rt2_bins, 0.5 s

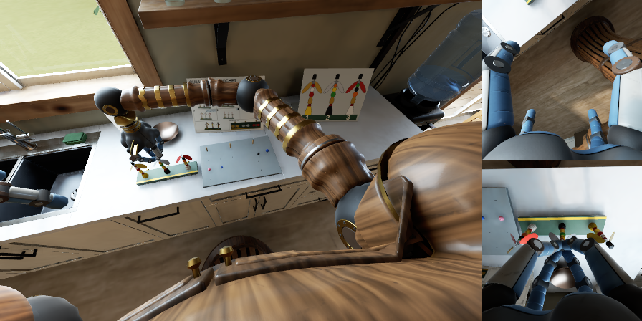R 595 215 164, 0 0 -100, 77 64 0, 5, tips 0 -11 178, 13 0 178, 0 14 178, -12 0 178. L 265 360 484, 0 0 -100, 15 -99 0, 195, tips 0 110 179, 110 0 179, 0 -110 179, -110 0 179. Base. Camera 102 -17 750, 52 -17 -84, -30 -95 0

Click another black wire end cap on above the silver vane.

0 128 128 118 128 128 128 255 128 128 128 128 128 128 128 128 128 128 128 128 128 128 128 128 128 128 0 128 128 128 128 128 128 128 128 128 128 128 128 128 128 128
